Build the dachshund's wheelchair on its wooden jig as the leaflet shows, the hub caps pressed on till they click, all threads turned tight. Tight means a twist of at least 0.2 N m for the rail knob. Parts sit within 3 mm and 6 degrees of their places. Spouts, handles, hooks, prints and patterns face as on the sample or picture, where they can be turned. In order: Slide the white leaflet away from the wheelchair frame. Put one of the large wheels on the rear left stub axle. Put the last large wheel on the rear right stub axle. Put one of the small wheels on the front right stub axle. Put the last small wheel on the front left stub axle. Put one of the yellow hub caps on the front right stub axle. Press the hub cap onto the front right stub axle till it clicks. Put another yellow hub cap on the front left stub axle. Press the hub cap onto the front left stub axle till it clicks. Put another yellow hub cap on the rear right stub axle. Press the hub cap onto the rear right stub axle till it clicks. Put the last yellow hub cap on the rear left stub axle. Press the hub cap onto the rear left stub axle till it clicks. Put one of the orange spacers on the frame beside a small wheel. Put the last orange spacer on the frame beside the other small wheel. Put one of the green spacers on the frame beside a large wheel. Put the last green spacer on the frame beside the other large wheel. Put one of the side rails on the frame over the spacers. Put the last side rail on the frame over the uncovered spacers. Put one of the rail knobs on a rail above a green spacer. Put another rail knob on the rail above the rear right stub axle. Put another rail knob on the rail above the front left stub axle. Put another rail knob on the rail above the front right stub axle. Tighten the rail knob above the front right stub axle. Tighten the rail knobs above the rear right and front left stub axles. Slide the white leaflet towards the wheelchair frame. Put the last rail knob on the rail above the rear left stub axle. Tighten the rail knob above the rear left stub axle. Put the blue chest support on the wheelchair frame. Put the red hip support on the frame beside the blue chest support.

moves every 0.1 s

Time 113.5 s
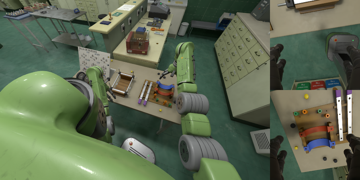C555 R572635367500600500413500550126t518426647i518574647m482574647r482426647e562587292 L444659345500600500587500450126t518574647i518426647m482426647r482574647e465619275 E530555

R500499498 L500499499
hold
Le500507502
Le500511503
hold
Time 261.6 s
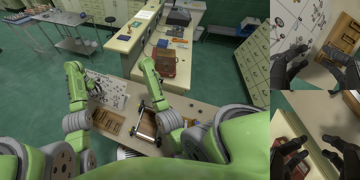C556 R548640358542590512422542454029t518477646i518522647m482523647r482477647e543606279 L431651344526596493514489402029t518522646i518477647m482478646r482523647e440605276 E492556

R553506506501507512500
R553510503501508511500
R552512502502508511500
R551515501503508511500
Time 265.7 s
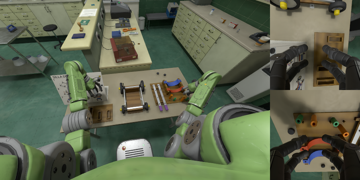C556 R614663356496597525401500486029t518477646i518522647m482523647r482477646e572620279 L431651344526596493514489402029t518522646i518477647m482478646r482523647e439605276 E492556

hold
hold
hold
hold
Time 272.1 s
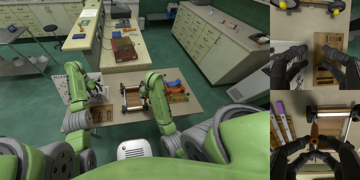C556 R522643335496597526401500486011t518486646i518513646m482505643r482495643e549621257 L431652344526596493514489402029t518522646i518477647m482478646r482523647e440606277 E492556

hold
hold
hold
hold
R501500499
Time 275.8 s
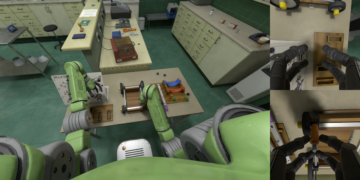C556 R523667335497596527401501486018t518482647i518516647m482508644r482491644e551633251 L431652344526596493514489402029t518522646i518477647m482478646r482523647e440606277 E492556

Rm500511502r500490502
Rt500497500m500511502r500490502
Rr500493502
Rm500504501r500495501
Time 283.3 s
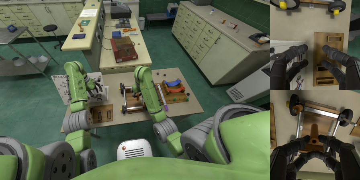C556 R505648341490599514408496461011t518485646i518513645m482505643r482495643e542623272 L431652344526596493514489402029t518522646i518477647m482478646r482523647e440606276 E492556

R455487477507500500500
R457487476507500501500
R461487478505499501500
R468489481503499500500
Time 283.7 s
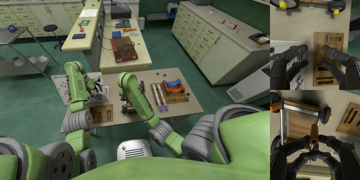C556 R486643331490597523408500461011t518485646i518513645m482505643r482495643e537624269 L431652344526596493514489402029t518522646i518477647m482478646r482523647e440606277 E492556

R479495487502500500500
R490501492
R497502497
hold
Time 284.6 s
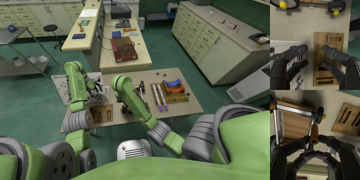C556 R482643329490597524408500461011t518485646i518513645m482505643r482495643e535624268 L431652344526596493514489402029t518522646i518477647m482478646r482523647e440606276 E492556

R500501499
R500503499500500499500
R501504499
R501504498501499499500e502498498
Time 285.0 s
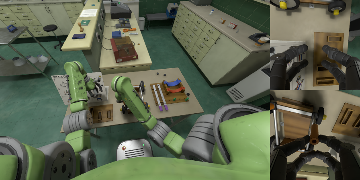C556 R482645329491597524408501461011t518485646i518513645m482505643r482495643e534625268 L431652344526596493514489402029t518522646i518477647m482478646r482523647e440607276 E492556

R501504498
R501504498
R501505499
R500504500
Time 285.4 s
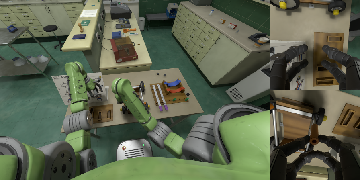C556 R482648329491596525408501460011t518485646i518513645m482505643r482495643e535626267 L431653344526596493514489402029t518522646i518477647m482478646r482523647e440607276 E492556

R501504500
R501504499
hold
hold
hold
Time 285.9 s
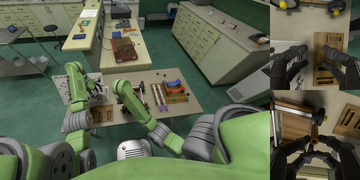C556 R482649329491596525408502460011t518485646i518513645m482505643r482495643e536627267 L431653344526596493514489402029t518522646i518477647m482478646r482523647e440607276 E492556

R501509499
R501518499
R501523499
R501525499
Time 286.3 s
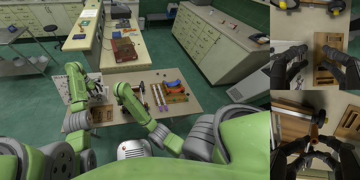C556 R482656329491597525408502460011t518485646i518513645m482505643r482495643e537631266 L431653344526596493514489402029t518522646i518477647m482478646r482523647e440607276 E492556

R501526499
R501524499
R501519499
R501512499t501515494i500479491m500485493r500515493
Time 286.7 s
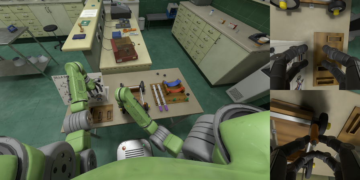C556 R482666329491597524408502460011t518485646i518513645m482505643r482495643e539635264 L431653344526596493514489402029t518522646i518477647m482478646r482523647e440607276 E492556

R501505499t500505498i500493498m500495498r500505498
Rt500499500i500501500m500501500r500499500
hold
Rt500498500i500501500m500501500r500499500
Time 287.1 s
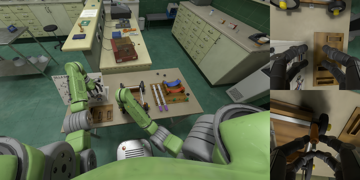C556 R482668329491596525408501460015t518483646i518515646m482507643r482493644e539636263 L431653344526596493514489402029t518522646i518477647m482478646r482523647e440607276 E492556

Rt500498500i500502500m500502500r500498500
Rt500495500i500505500m500507501r500493501
Rt500495500i500506500m500510502r500489502
Rt500498500m500510502r500490502
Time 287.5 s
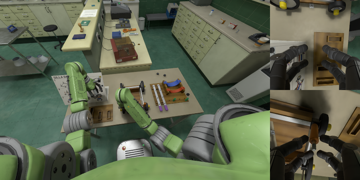C556 R482668329491596525408502460024t518479646i518519646m482513644r482487645e539636263 L431653344526596493514489402029t518522646i518477647m482478646r482523647e440607276 E492556

Rm500508502r500492502
hold
R501497499m500503501
R501494499
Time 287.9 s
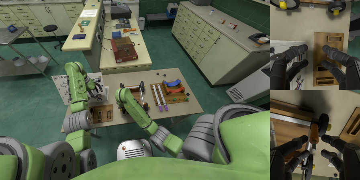C556 R482667329491596525408502460026t518479646i518521646m482520646r482480646e539636263 L431653344526596493514489402029t518522646i518477647m482478646r482523647e440607276 E492556

R500492499r500499500
R500492499
R501495499
hold
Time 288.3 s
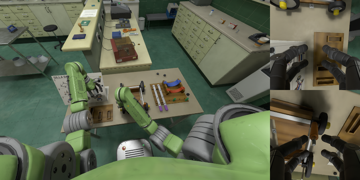C556 R482665328491596525408502460026t518479646i518521646m482521646r482479647e539635264 L431653344526596493514489402029t518522646i518477647m482478646r482523647e440607276 E492556

hold
R502488501t500499500i500501500m500502500r500499500
R505476503499499499500
R514473507498497498500r500499500
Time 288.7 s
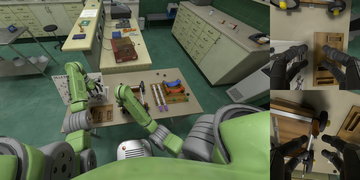C556 R483660329491597524409502459028t518478646i518522646m482522646r482478647e537633265 L431653344526596493514489402029t518522646i518477647m482478646r482523647e440607276 E492556

R523476513497495497500
R533483520497493497500
R540490525496491497500
R545498526496491497500
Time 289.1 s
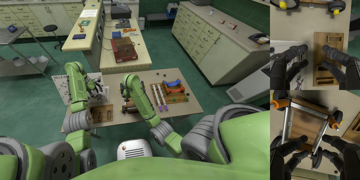C556 R496652338493598518413503450028t518478646i518522646m482523646r482478647e539626270 L431653344526596493514489402029t518522646i518477647m482478646r482523647e440607276 E492556

R546503526497490497500
R547506525497490497500
R547507523497490498500
R548508521498490499500
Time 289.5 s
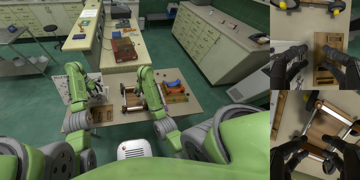C556 R516654349493599511422502437028t518478646i518522646m482523646r482478647e543623275 L431653344526596493514489402029t518522646i518477647m482478646r482523647e440607276 E492556

R549509518499490499500
R550510515499491500500
R550510513499491500500
R551510511500490501500
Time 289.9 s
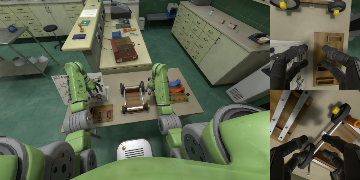C556 R538659356491599508432500426028t518478646i518522646m482523646r482478647e549623279 L431653344526596493514489402029t518522646i518477647m482478646r482523647e440607276 E492556

R551510508501490501500
R552511504501490502500
R552512501501490502500
R552512498502491502500
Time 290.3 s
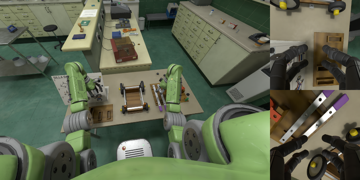C556 R560664359486599507445498417028t518478646i518522646m482523646r482478647e556622281 L431653344526596493514489402029t518522646i518477647m482478646r482523647e440607276 E492556

R552512496503491503500
R551514493503490504500
R549515491504490504500
R544518489503492503500
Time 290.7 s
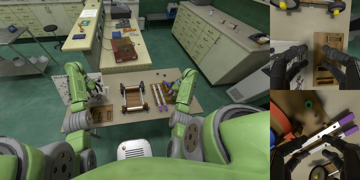C556 R582671357479597508458499409028t518478646i518522646m482523646r482478647e565623282 L431653344526596493514489402029t518522646i518477647m482478646r482523647e440607276 E492556

R537520489503495502500
R524519492502497501500
R510515495
R502508497
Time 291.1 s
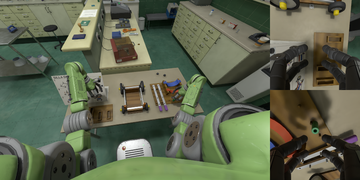C556 R593679354475596509463500407028t518478646i518522646m482523646r482478647e569624282 L431653344526596493514489402029t518522646i518477647m482478646r482523647e439607276 E492556

hold
R499499499
hold
hold
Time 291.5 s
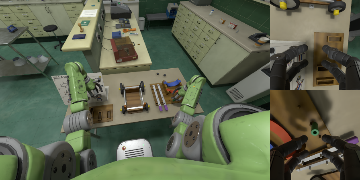C556 R594680354476597510463500407028t518478646i518522646m482523646r482478647e569625282 L431653344526596493514489402029t518522646i518477647m482478646r482523647e440607276 E492556

hold
hold
hold
R499499499
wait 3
R500509499
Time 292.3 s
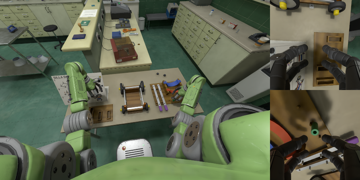C556 R594680354476597510463500407028t518478646i518522646m482523646r482478647e569625282 L431653344526596493514489402029t518522646i518477647m482478646r482523647e440607276 E492556

R500518499
R500518499
R500513499
hold
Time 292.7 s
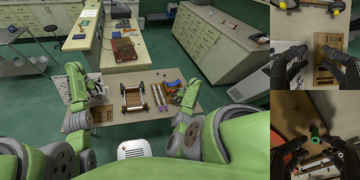C556 R594688354476597509463500407028t518478646i518522646m482523646r482478647e569627282 L431653344526596493514489402029t518522646i518477647m482478646r482523647e439607276 E492556

R499501498
hold
Rt500502500i500498500m500498500r500503500
Rt500507500i500492500m500492500r500508500
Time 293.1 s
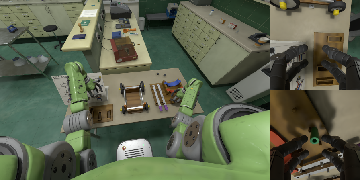C556 R594688354476597510463500407026t518479646i518521646m482522646r482479647e569627282 L431653344526596493514489402029t518522646i518477647m482478646r482523647e440607276 E492556

Rt500503500i500498500m500497500r500502500
Rt500505498i500491497m500491497r500509497
Rt500501500i500498500m500498500r500502500
Rt500503501i500497501m500497501r500504501
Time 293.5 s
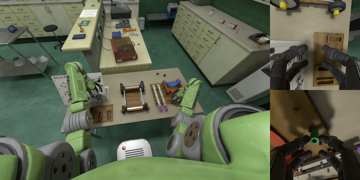C556 R594688354476597509463500407017t518483646i518516646m482515646r482486646e569627281 L431653344526596493514489402029t518522646i518477647m482478646r482523647e440607276 E492556

R500499499t500498501i500503501m500498501r500502501
Rm500496500
R500500499t500507497i500488496m500490496r500510496
Rt500517493i500476490m500480490r500521490
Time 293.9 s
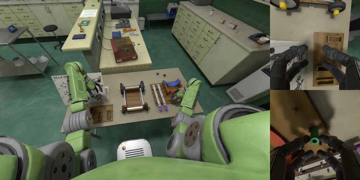C556 R594688354476597509463500407015t518484646i518515646m482508644r482492645e569627282 L431653344526596493514489402029t518522646i518477647m482478646r482523647e440607276 E492556

Rt500522490i500470485m500475486r500526485
Rt500520491i500473486m500481489r500520488
Ri500473486r500519489
Rt500509497i500486494m500488495r500512494
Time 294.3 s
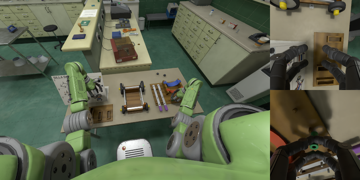C556 R594688354476597509463500407000t518493643i518504642m482506643r482495643e569627282 L431653344526596493514489402029t518522646i518477647m482478646r482523647e440607276 E492556

Rt500508497i500488495m500485493r500515493
Rt500494504i500508505m500506504r500493504
Rt500498502i500501502m500499501r500501501
Rt500496502i500507503m500505502r500494502
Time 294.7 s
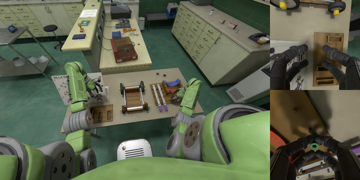C556 R594688354476597509463500407001t518490646i518507645m482508645r482493645e569627282 L431653344526596493514489402029t518522646i518477647m482478646r482523647e440607276 E492556

Rt500497501i500506502m500505501r500495501
Rt500492501i500511502m500510502r500489502
Rt500490501i500512501m500512501r500488501
Ri500509500
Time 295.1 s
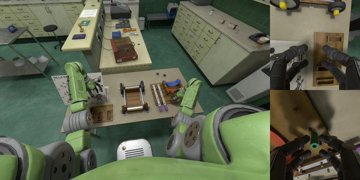C556 R594688354476597509463500407021t518481647i518518647m482518647r482482647e569627282 L431653344526596493514489402029t518522646i518477647m482478646r482523647e440607276 E492556

Rm500505500
hold
hold
R498499500
R495499501
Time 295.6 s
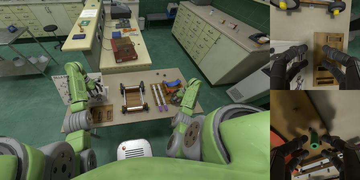C556 R593688354476597509463500407027t518479647i518521647m482521647r482478647e569627282 L431653344526596493514489402029t518522646i518477647m482478646r482523647e440607276 E492556

R493500502
R493500502
R495499501
R497499500
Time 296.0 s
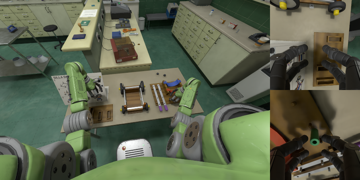C556 R591688355476597509463500407027t518479647i518522647m482521647r482478647e568627282 L431653344526596493514489402029t518522646i518477647m482478646r482523647e440607276 E492556

hold
hold
Rt500505500i500496500m500496500r500505500
Rt500506500i500495500m500495500r500506500
Rt500506500i500495500m500495500
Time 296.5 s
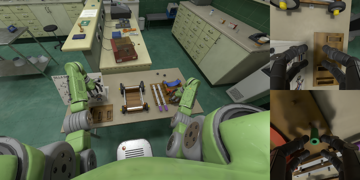C556 R591688355476597509463500407020t518483647i518519647m482519647r482481647e568627282 L431653344526596493514489402029t518522646i518477647m482478646r482523647e440607276 E492556

Rt500506500i500495500m500495500r500506500
Ri500495500m500495500r500505500
Rt500506497i500492497m500493497r500508497
R499500499t500513493i500481491m500483492r500517492
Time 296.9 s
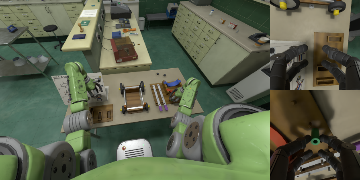C556 R591688355476597509463500407015t518486648i518517647m482512646r482488646e568627282 L431653344526596493514489402029t518522646i518477647m482478646r482523647e440607276 E492556

Rt500517491i500476488m500480489r500520489
Rt500517491i500475488m500483491r500516491
Rt500519490i500473486m500483490r500517490
Rr500517490
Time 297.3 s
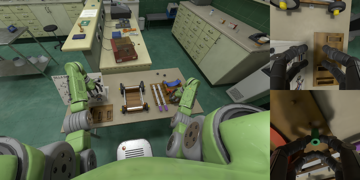C556 R590688355476597509463500407012t518487646i518515646m482506642r482495643e568627282 L431653344526596493514489402029t518522646i518477647m482478646r482523647e440607276 E492556

Ri500472486m500483491
hold
hold
R500490499
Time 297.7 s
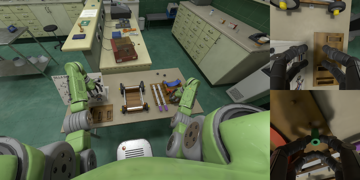C556 R590688355476597509463500407012t518487646i518515646m482506642r482495642e568627282 L431653344526596493514489402029t518522646i518477647m482478646r482523647e440607276 E492556

R499481499
R496480499
R490482500500499500500
R479482502500497500500
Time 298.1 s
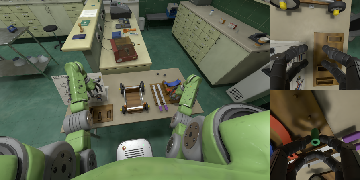C556 R587679356476597509464500407012t518487646i518515646m482506642r482495642e567626281 L431653344526596493514489402029t518522646i518477647m482478646r482523647e439607276 E492556

R467479505500494500500
R459477509499492500500
R457477512499491500500
R456477513499491501500
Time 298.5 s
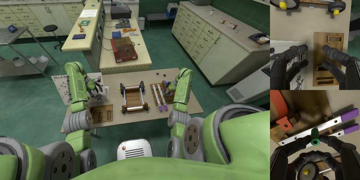C556 R570670360476597506475499403012t518487646i518515646m482506642r482495642e562623283 L431653344526596493514489402029t518522646i518477647m482478646r482523647e440607276 E492556

R456478514499490501500
R456479516500490501500
R456480517500491501500
R456480517500491501500
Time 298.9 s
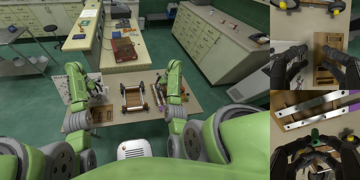C556 R550661367475597501490498401012t518487646i518515646m482506642r482495642e557618290 L431653344526596493514489402029t518522646i518477647m482478646r482523647e440607276 E492556

R455481517500490500500
R455482517501490500500
R455483517501491501500
R455483517501491501500
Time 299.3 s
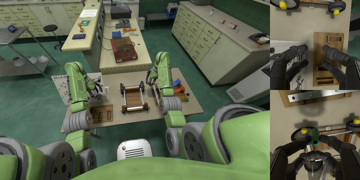C556 R530654375475597498504499400012t518487646i518515646m482506642r482495642e550612300 L431653344526596493514489402029t518522646i518477647m482478646r482523647e440607276 E492556

R456484516501491501500
R460487514502493501500
R466490512502495501500
R478495507501497501500
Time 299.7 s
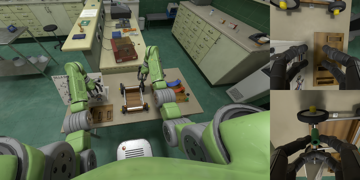C556 R513649381474597496515500401012t518487646i518515646m482506642r482495642e542606308 L431653343526596493514489402029t518522646i518477647m482478646r482523647e440607276 E492556

R489500502
R497502500
hold
hold
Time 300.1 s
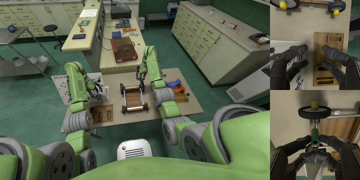C556 R512649382474597496515500401012t518487646i518515646m482506642r482495642e541606309 L431653343526596493514489402029t518522646i518477647m482478646r482523647e440607276 E492556

hold
Rt501518492i499472485
hold
hold
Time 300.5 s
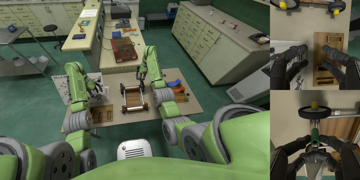C556 R512649382474597496515500401012t519487646i518515646m482506642r482495642e541606309 L431653344526596493514489402029t518522646i518477647m482478646r482523647e440607276 E492556

R501499498
hold
hold
hold
R501500499
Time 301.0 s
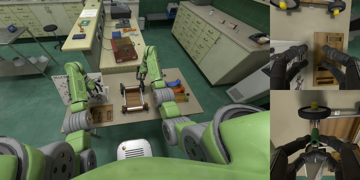C556 R512649382474597497515500401012t519487646i518514645m482506642r482495642e541606309 L431653344526596493514489402029t518522646i518477647m482478646r482523647e440607276 E492556

R501502499501500500500
R502503499502500501500
R502504499502500501500
R502504499502500501500t500520491i500473487
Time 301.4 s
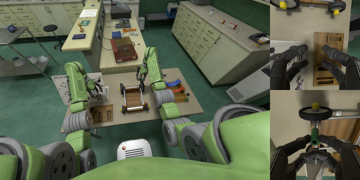C556 R512651382473596499515503401012t519487646i518514645m482506642r482495642e542608308 L431653344526596493514489402029t518522646i518477647m482478646r482523647e440607276 E492556

R501504498
R501504499
R500504499
R500504499
